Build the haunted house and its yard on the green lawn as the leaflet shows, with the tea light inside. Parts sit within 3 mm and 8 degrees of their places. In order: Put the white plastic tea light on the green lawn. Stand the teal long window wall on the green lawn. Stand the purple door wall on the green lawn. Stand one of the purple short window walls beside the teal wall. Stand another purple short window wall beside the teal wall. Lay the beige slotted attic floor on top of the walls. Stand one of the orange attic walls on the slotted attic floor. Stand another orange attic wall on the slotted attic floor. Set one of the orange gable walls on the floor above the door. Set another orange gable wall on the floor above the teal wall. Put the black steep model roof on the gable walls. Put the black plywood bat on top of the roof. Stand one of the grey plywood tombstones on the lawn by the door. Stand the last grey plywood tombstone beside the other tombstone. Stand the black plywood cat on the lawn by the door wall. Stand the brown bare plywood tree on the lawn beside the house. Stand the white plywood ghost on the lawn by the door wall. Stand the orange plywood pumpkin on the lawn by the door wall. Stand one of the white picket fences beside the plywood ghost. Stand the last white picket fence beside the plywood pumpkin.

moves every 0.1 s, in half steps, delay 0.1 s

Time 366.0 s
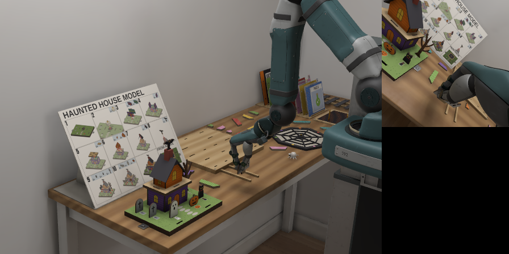C521 R541685654497600507420494560000t515538625i521551626m504554625e574546636

B569500503
B572500503
B574500504
B574501504
B574501504
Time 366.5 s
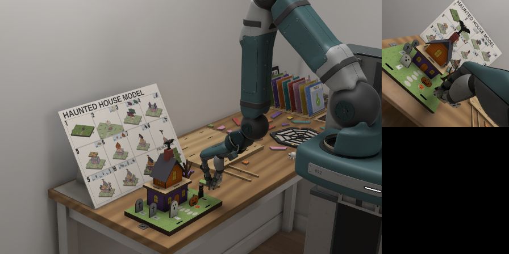C521 R518685624497600507420494559000t515538625i521551626m504554625e551546607

B571500502
B567500500
B562500501
B557500503
B550500502
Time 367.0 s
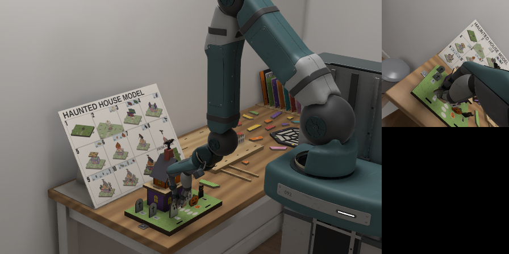C521 R497685596497600507419494558000t515538625i521551626m504554625e529546578

B542500502
B534500502
B526500501
B516500501
B507500500
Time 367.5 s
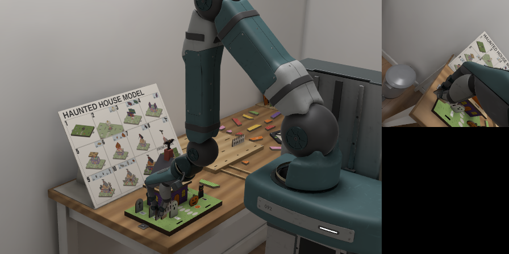C521 R485685580497600507419494558000t515538625i521551626m504554625e516546561

hold
hold
hold
hold
R510506515500504500500
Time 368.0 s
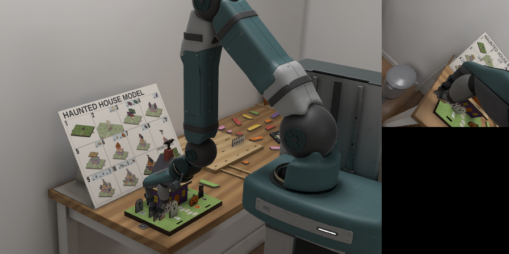C521 R484685580497600507419494558000t515538625i521551626m504554625e515546560

R523514531502510499500
R536522549501514497500
R542526557503516496500
R539524554502514499500
R531522543502512499500
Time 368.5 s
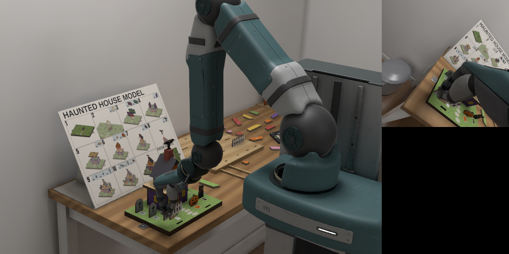C521 R492689590499600508425494566000t515538625i521551626m504554625e517549567

R520520526t504513496i500496498
R511520512502504499500
R505514504
R501508502500500500500
hold
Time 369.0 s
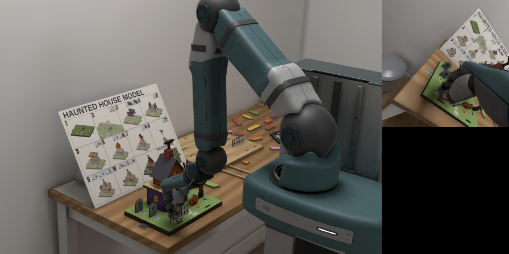C521 R495694594500600508428494569000t515538625i521551626m504554625e518555573

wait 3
R499502498
R501504497501500502500
R499506498
R500508500
R500508500
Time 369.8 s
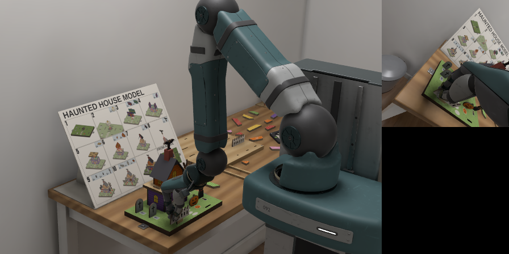C521 R495695594500600509428494569000t516538625i521551626m504554625e517556574

R500510500
R500510500
R500510500
R500508500
R500506500
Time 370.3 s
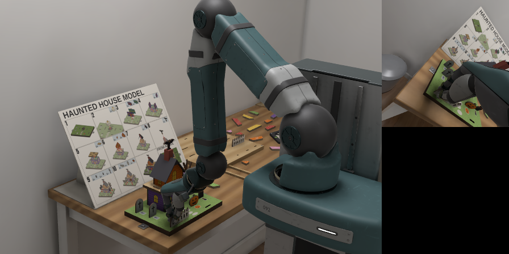C521 R495697594500600509428494569000t515538625i521551626m504554625e516558575

hold
hold
hold
R500500500
hold
hold
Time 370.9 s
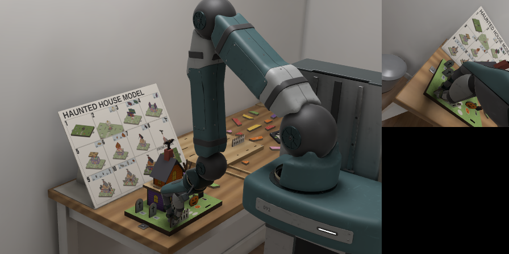C521 R495697594500600509428493569000t515538625i521551626m504554625e516559575

hold
R500500500
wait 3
Rt502509497i500498499m500499499
Rt501503499i500499500m500499500
Rt500499500i500501501m500501500
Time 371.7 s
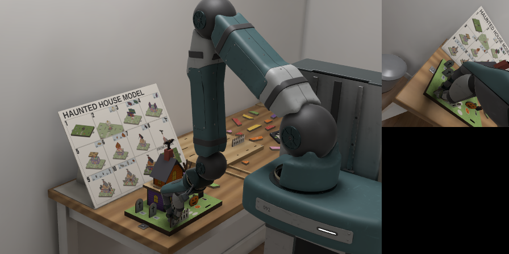C521 R495697594500600509428494569000t515538625i521551626m504554625e516559575

Rt500497500i500504501m500504500
Rt500495500i500507501m500506500
Rt500493499i500514500m500507500
Rt500497499i500511499m500503500
Ri500506498
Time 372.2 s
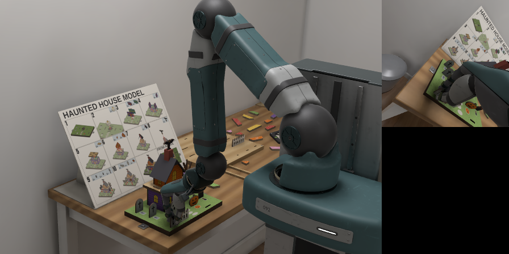C521 R495698594500600509428494569011t515532625i521557627m504560625e516559575

Rt500501500i500500499
Rt500501500
R500496500
R500482500
R500468500502498499500
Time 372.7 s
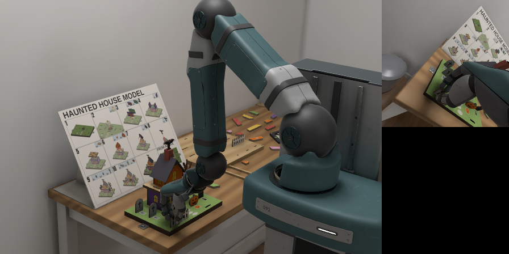C521 R495697594500600509428494569014t515532624i521562625m504561625e516558575

R499456498504490495500
R499454498507484492500
R499462498507484492500
R499474498505488493500
R500486500504492495500
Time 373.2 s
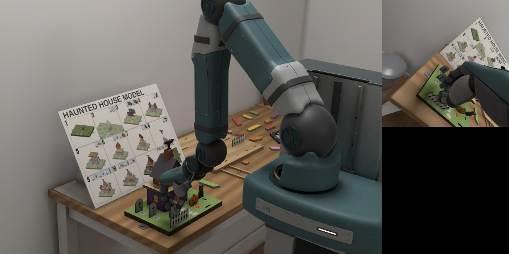C521 R495688594503599513422494563014t515532624i521561625m504561625e521549569

R500492500503494496500
hold
hold
hold
B498500500
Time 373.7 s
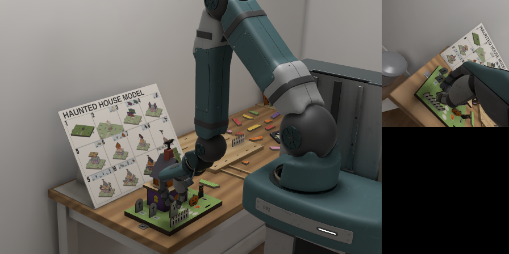C521 R495685594505599516419495559014t515532624i521561625m504561625e522546568

B493500500
B485500499
B477500499
B469500498
B462500498
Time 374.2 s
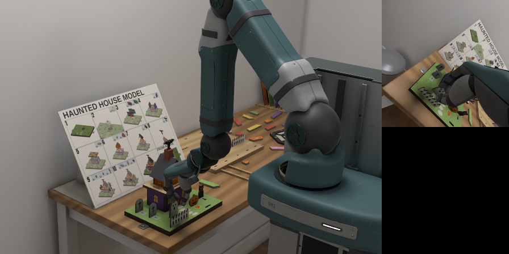C521 R499685600505599516419495559014t515532624i521561625m504561625e525546572

B456500498
B450500498
B444500497
B439500497
B434500497
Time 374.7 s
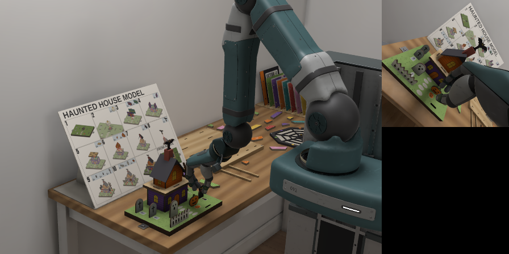C521 R515685620506599516420495560014t515532624i521561625m504561625e539546591

B431500497
B428500496
B425501496
B424501496
B424500497
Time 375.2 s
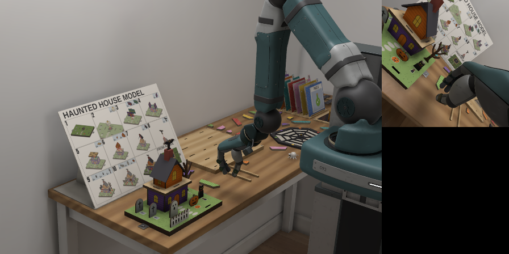C521 R538686650506599516421495561014t515532624i521561625m504561625e562546620

B424500499
B425500497
B427500496
B430500497
B433500497
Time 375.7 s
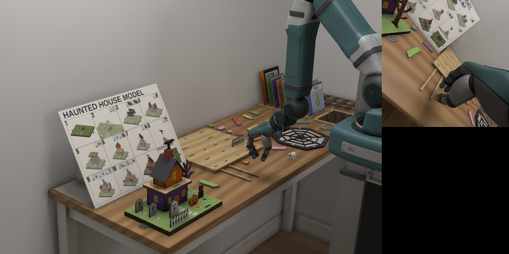C521 R563686681506599515421495561014t515532624i521561625m504561625e586546651

B437500497
B442500497
B448500497
B454500497
B461500498
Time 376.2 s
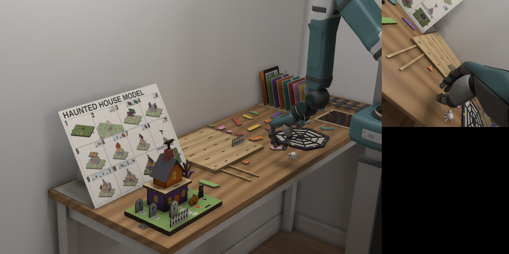C521 R583685705506599515422495562014t515532624i521561625m504561625e607546676

B467500499
B474500499
B482500499
B490500499
hold
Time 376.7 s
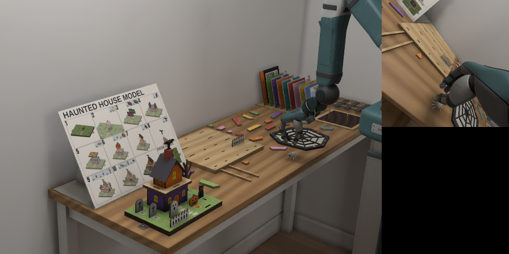C521 R592685717506599515422495563014t515532624i521561625m504561625e617546688

hold
hold
hold
hold
R480500514t500499500i500501500m500502500
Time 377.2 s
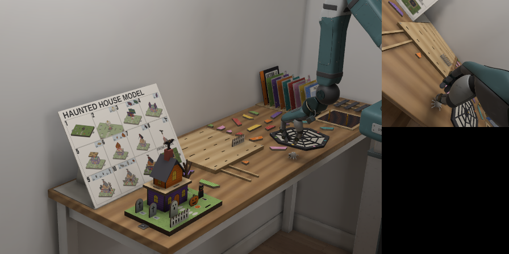C521 R592685717506599515422495563014t515532624i521561625m504561625e617546689

R458502531500498500500
R434504549500496500500
R420504562500494500500
R411502567
R410502568500496500500
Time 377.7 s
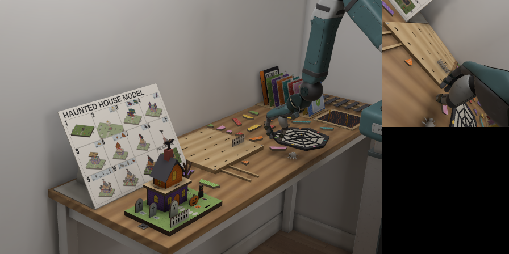C521 R578686728506599515420495560016t515531624i521562625m504563625e615549690

R410502568501496502500
R410504568501496502500
R410510565501496502500
R417518561
R445534541
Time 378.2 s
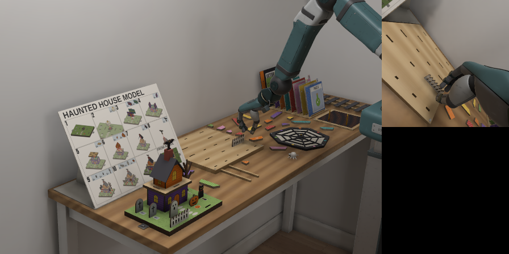C521 R555688745505599515418495558016t515531624i521562625m504563625e608558693

R474546519
R494542506
R500530500
R499514498
hold
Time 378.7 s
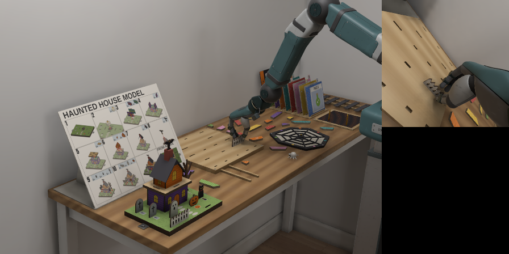C521 R550697749505599515418495557016t515531624i521562625m504563625e603569697

hold
hold
hold
R500484500
R499466498
R499456498
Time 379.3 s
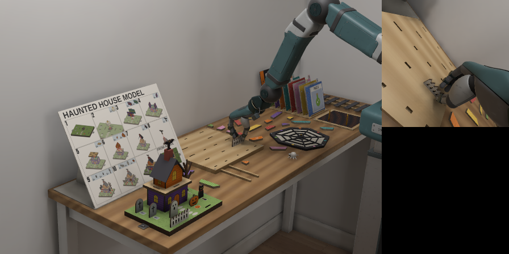C521 R549695749504599516418494557016t515531624i521562625m504563625e603569697

R500458500
R500470500
R500480500
R500490500
hold
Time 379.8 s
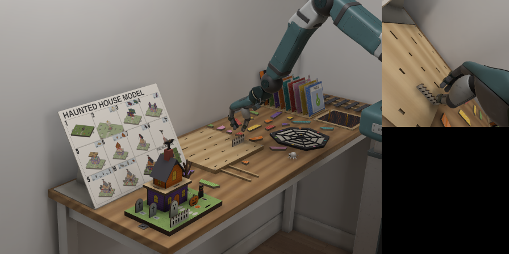C521 R549687749504599516418494557016t515531624i521562625m504563625e606562694

R500500500
hold
R500502500
R503518498
R506534499499500498500
R506542499497502499500
R503542501
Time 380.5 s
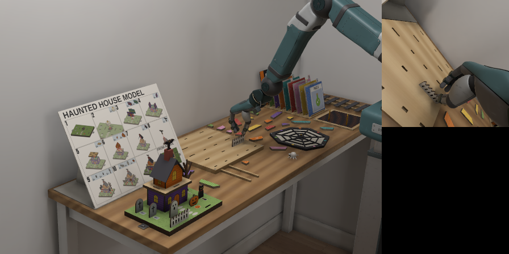C521 R550691749505599515418495557016t515531624i521562625m504563625e605564695

R502532499500500500500
R502522499
R500510500
hold
hold
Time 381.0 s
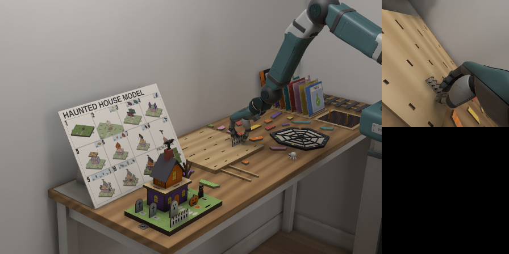C521 R550698749505599515418496558016t515531624i521562625m504563625e603569697

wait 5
Rt500505500i500495500m500496500
hold
Rt500505500i500494500m500496500
Rt500504500i500494500m500496500
Rt500504500i500494500m500496500
Rt500504500i500494499m500496500
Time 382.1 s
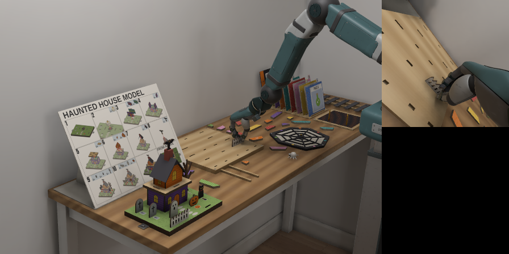C521 R550698749505599515418496558005t515537624i521556626m504558625e603569697

Rt500499500i500499499m500496500
Rm500496500
Rt500504499i500496499m500501500
Rt501509498i499494499m500500499
Rt501512497i499492498m500499499
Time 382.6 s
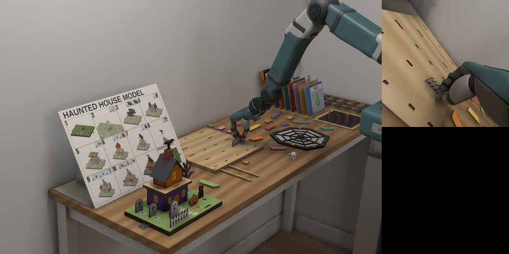C521 R550698749505599515418496558002t515536625i521554625m504553625e603569697

Ri499492497
Ri499491497
hold
R502486499
R502464499
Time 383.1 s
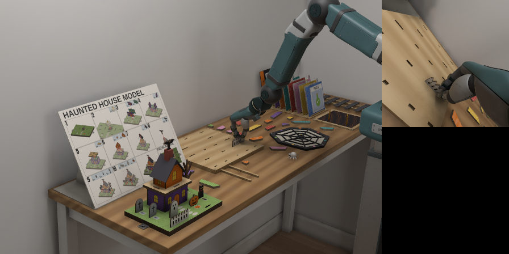C521 R550698749505599515419496558000t515539625i521553626m504554625e603569697

R516450484
R545452458
R568466438
R578480430500502500500
R580490427
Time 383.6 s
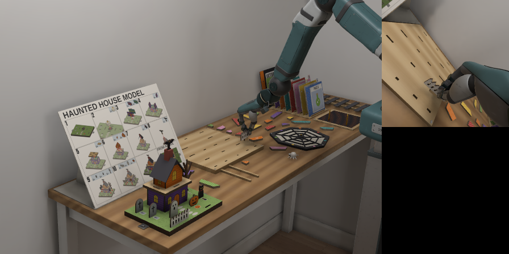C521 R558688742505599515419495558000t515539625i521553626m504554625e608557692

R582494426500502500500
R584494425
R583494427499502498500
R574494435499502498500
R559496446500502500500
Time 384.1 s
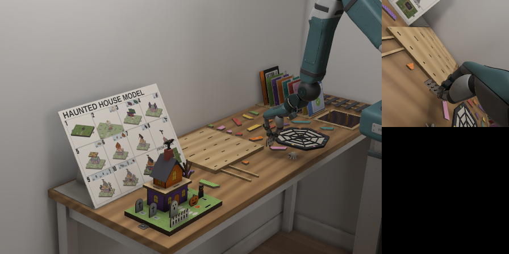C521 R579686723505599515420495559000t515538625i521553626m504554625e614548688

R543496462500502500500
R529498474
R515500487
R506500494
hold
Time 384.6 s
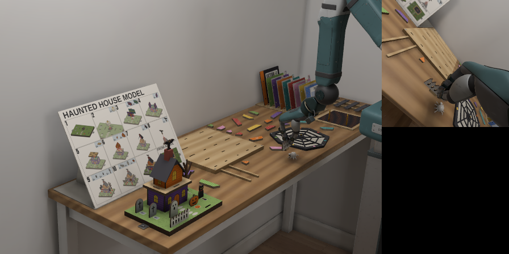C521 R589685713505599515420494560000t515538625i521553626m504554625e616546687

hold
hold
B502500500
B508500500
B518500500
B528500501
